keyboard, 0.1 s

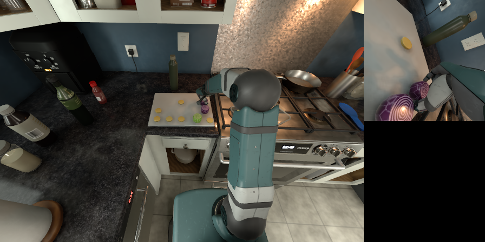R 139 586 664, 29 95 15, -45 0 89, 38, tips 15 10 124, 15 83 125, 6 44 74. Base. Head 0 50. Camera 1539, 0 77 64, 100 0 0

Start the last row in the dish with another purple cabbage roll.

> x6
